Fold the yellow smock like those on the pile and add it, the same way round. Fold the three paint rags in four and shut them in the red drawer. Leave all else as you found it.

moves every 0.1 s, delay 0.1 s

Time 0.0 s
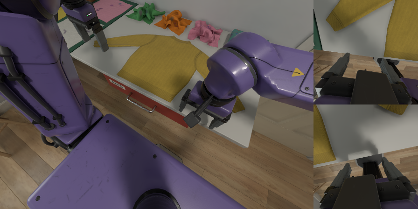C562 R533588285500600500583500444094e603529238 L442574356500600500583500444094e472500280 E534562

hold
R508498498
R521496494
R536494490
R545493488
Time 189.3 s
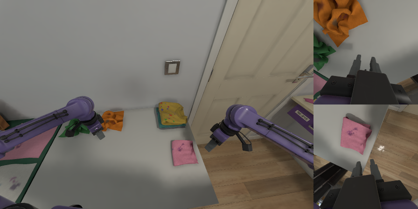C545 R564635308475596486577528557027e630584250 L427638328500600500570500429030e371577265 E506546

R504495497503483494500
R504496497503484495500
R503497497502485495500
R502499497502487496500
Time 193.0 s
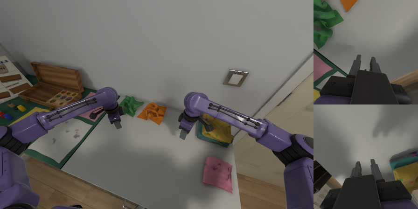C545 R534634326494599490558511580030e606586284 L448639346499600500534501406030e386582290 E506546

R461509531504500498500e458505522 L527505527501522500500
R464509531504500499500e458505519 L525507526502522500500
R467511530504500499500e458506516 L523508526502522500500
R471512529504500498500e460507512 L521509525501522500500
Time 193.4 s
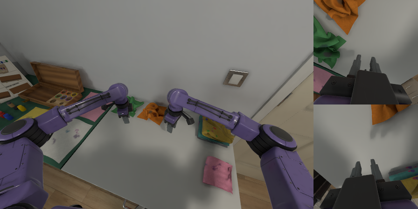C545 R520638338497600494559507581030e590588293 L458641356500600501507501400030e396584299 E506546

R474513528504500498500 L520509525501522500500
R479514527504500498500 L517510524501521500500
R482515526504500499500 L515510523502521499500
R486515524504500499500 L512510522501520499500e522511508
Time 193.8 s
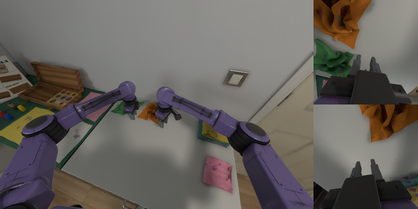C545 R510642348500600498559502581030e576590297 L466644365500600501479501402030e407587304 E506546

R489516523503500499500 L510512520501518500500
R492518523503500499500 L508517519501512500500
R495522522 L507522519501506500500
R497527519 L504526516501502500500
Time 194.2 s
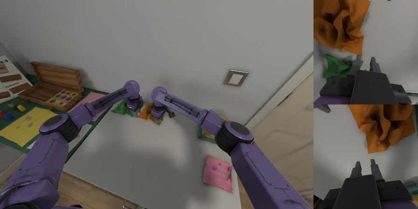C545 R505648357501600501559499581030e565591298 L470649372501600501458502409030e415591308 E506546

R499531515 L503529511
R501532509e482513495 L501528505e509514499
R501528505e488513495 L500525502
R501519501 L499516500
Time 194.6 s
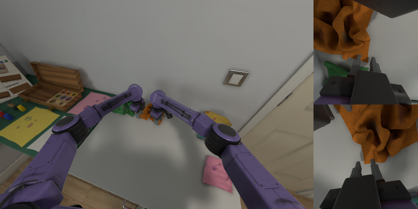C545 R504657362501600501559498581030e556594297 L472658377501600502456502410030e422594308 E506546

L500508500
hold
hold
hold
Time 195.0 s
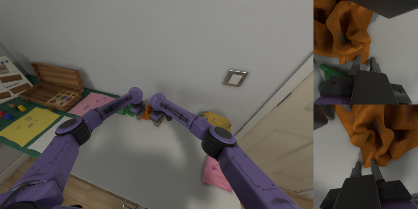C545 R504663363501600503559497581030e555596297 L472663377501600503456503410030e423597309 E506546

R502504501 L500503501
R502504502499500500494 L500503502500500500495
R503504503 L501503503
R503504503499500500491 L501503503499500500492
R503504503 L501503503499500500492
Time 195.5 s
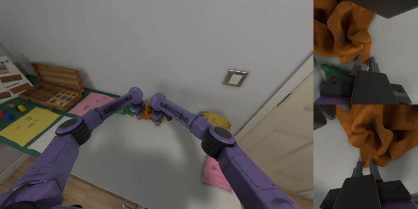C545 R504663364502600502559497581024e554596297 L472663378501600503456504410025e423597309 E506546

R503504502500501500492 L500503503499500500490
R503504503 L500503503500500500495
R503504503500500500497 L500503503500500500497
R503504503 L501503503500500500497
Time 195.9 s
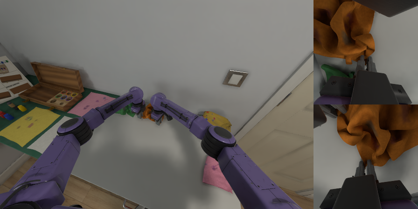C545 R505663365502600503559497581011e554596297 L472663379501600503456503410012e424597309 E506546

R503504503499500500497 L501504503499500500497
R503504503 L501504504499500500497
R503504503499500500505
L500503502500499501505
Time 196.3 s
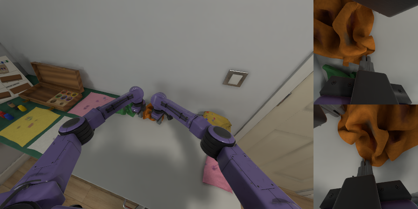C545 R505663365502600502559497581002e553595297 L473663380502600503456503410002e426596310 E506546

R502504502
L500503501500500500497
R502504501500500500495
hold
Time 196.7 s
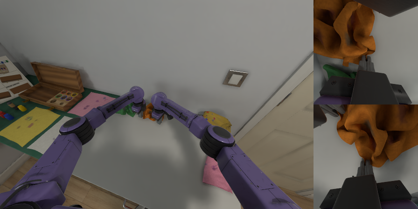C545 R506663366501600502559497581004e553595297 L473663380501600503456503410002e426596310 E506546

L499504501
hold
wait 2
R500495495499498500500 L497493496
R499485488499495500500 L494483492499500501500
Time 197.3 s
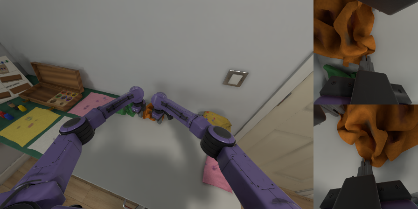C545 R506663366501600503559497581002e553595297 L473663380502600503456503410002e426596310 E506546

R499474482499493500500 L493472487
R499468478498491501500e526495502 L493467484498500501500e480489497
R499465475498491501500e524494502 L492464481e478488496
R499464474498490501500e523492501 L492463480498499500500e477486496
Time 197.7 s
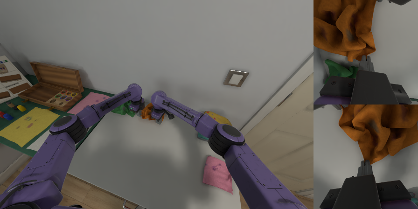C545 R505655360501600502552498585002e562594297 L471655375501600502456502410002e419593308 E506546

R501462473498492500500e523487502 L491461477498498500500e474483494
R502460472498494500500e523484502 L491460474498497500500e476482493
R504458469499495500500e523481501 L492458470499497501500e475481492
R505456467499496500500e523478500 L493457468499497501500e476479491
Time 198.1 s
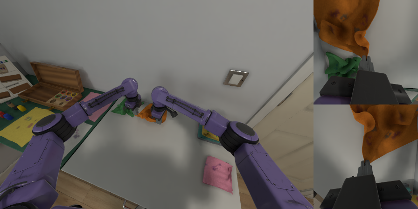C546 R505641350500600501543499590002e571590298 L468641367501600501457501410002e410587306 E506546

R508456466499496499500e523475499 L493457465499496500500e475478489
R509456465499496499500e523473498 L494457464499496500500e477478488
R511456464499496499500e524472496 L495457463499496500500
R512455463499496500500e523470495 L497457463498496500500e488485493
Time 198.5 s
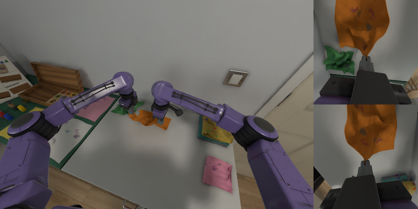C545 R507625338500600501539499592002e580581297 L465625356500600501462501408002e400580302 E506546

R516454463499497500500e524468492 L502455462
R518454462498497500500e524466490 L506454461499497500500e492466492
R520457462498497499500e525467487 L510456460e493461492
R521463461499497499500e524471485 L511462459499497500500e495467493
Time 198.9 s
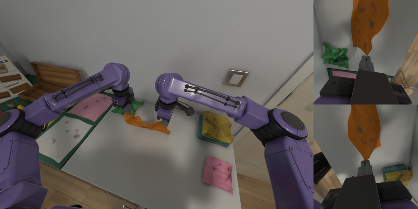C546 R512609325500600501535499594002e589570294 L466609342501600501465501406002e396572298 E506546

R520474460e524478485 L512473458e497479494
R518484460e524485485 L511484459499498500500e497485494
R516494460499499500500 L510493459e497491495
R514498460 L509498459
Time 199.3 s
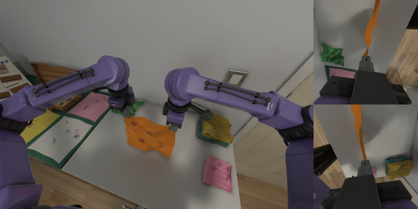C545 R518599312500600501533499594002e598562289 L469599329501600501467501405002e393563296 E506546

R512500459 L509501459
R511501460 L509502460
R510503462e513497489 L508503463
R508503466e511498491 L507503467
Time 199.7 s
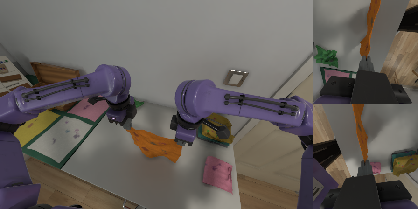C545 R523598297500600501532499595002e605559284 L472598314500600501468501405002e392560294 E506546

R505502477e506500495 L504502478
hold
R501500498
hold
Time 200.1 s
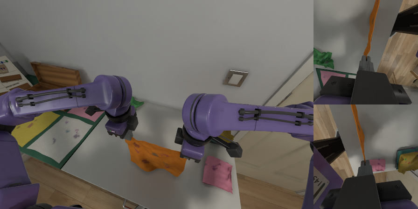C545 R525599287500600501532499595002e607559282 L474599304500600500468501405002e392559294 E506546

hold
hold
hold
hold
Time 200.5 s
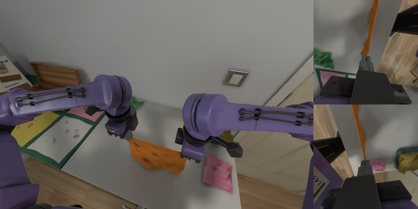C545 R525599287500600500532500595002e608559281 L474599304500600500468500405002e392559294 E506546

hold
hold
hold
hold
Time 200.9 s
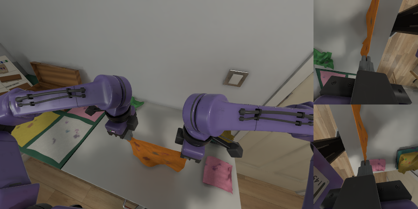C545 R525599287500600500532500595002e608559281 L474599304500600500468500405002e392559294 E506546

hold
hold
hold
hold
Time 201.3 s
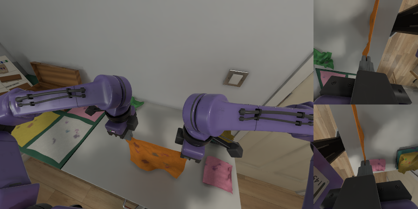C545 R525599287500600500532500595002e608559282 L474599304500600500468500405002e392559294 E506546

hold
hold
hold
hold
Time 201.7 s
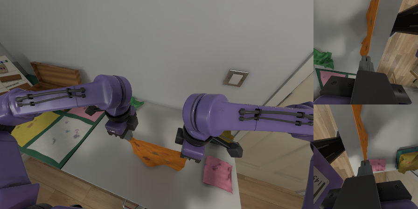C545 R525599287500600500532500595002e608559282 L474599304500600500468500405002e392559294 E506546

hold
hold
hold
hold
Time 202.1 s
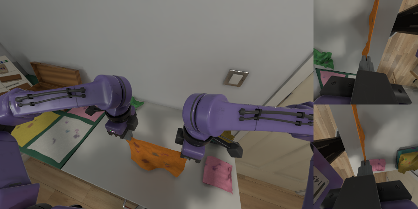C545 R525599287500600500532500595002e608559282 L474599304500600500468500405002e392559294 E506546

hold
hold
hold
hold
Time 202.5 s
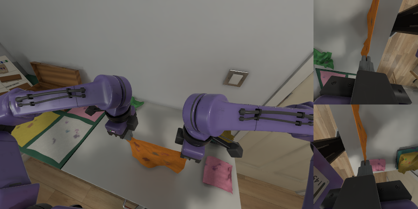C545 R525599287500600500532500595002e608559282 L474599304500600500468500405002e392559294 E506546

hold
hold
hold
hold
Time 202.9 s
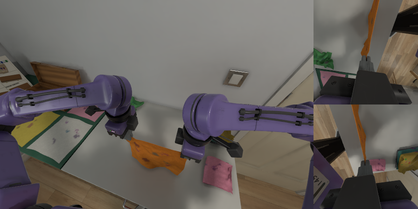C545 R525599287500600500532500595002e608559282 L474599304500600500468500405002e392559294 E506546

hold
hold
hold
hold
